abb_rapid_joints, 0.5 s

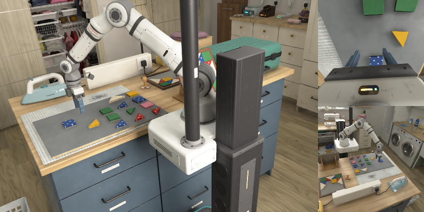R joints -37 44 88 0 48 127, 541 363 70, 0 -1 -100, -100 0 0, 69. Torso joints 593. Base. Camera -760 692 683, 77 -46 -45, -55 -83 -8
MoveAbsJ [-37.1,44.2,88.5,-0.3,47.6,127.2], vmax, fine, tool0;
g_MoveTo 69.2;
Set_torso [593.5];
Set_base [0.0,0.0,0.0];

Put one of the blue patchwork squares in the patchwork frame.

MoveAbsJ [-43.1,49.2,80.2,0.1,50.5,132.9], vmax, fine, tool0;
Set_base [-0.1,0.0,0.0];
